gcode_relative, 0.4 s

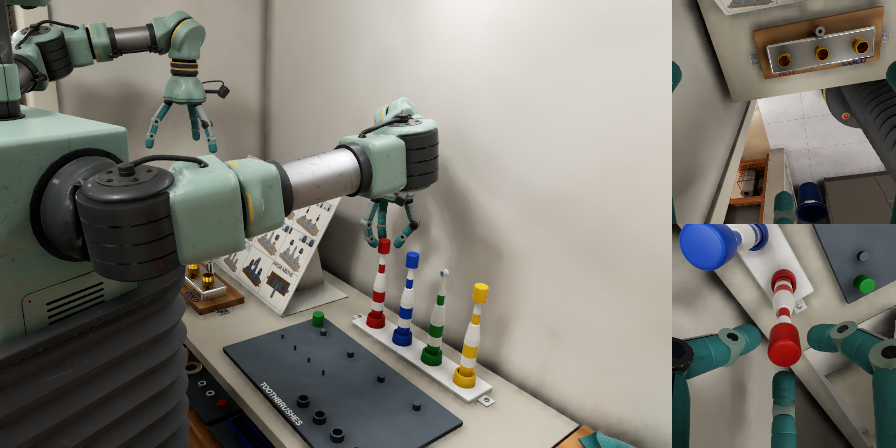R 631 -232 210, 0 1 -100, -14 99 1, 37, tips 0 -27 145, 23 14 146, -22 13 145. L 577 272 338, 0 0 -100, 0 -100 0, 142, tips 0 82 147, 71 -41 147, -71 -41 147. Base. Camera -285 -644 593, 81 47 -34, 52 -85 7

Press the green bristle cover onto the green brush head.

T1 G91 G1 X-37.9 Y46.2 Z-6.6 A0.0 B0.0 C0.0 S40.6
T1 M100 (thumb) 0.0 -1.0 0.9
T2 G91 G1 X-0.4 Y0.1 Z0.2
